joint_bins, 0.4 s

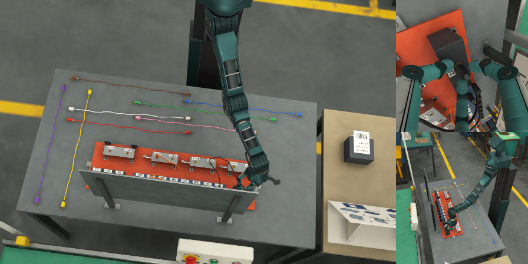R joints -22 42 57 14 -97 70, 612 177 101, 39 -27 -88, 56 -69 46, 27, tips 0 -24 153, 18 10 152, -19 11 152. Torso joints 775. Base. Camera 1125 -113 1927, -39 3 -92, -6 100 6

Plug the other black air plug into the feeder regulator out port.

147 127 132 166 121 109 45 128 131 127 128 128 128 128 128 128 128 128 128 128
